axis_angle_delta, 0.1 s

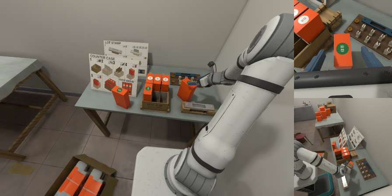R 600 -121 216, 58 45 -68, 62 -78 1, 85. Base. Camera -1 156 750, 62 5 -78, 8 -100 0

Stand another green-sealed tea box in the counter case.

position: 1.2 1.2 -1.9; rotation: 0.02 0.02 -1.00 0.5
base: 0.0 0.0 0.0
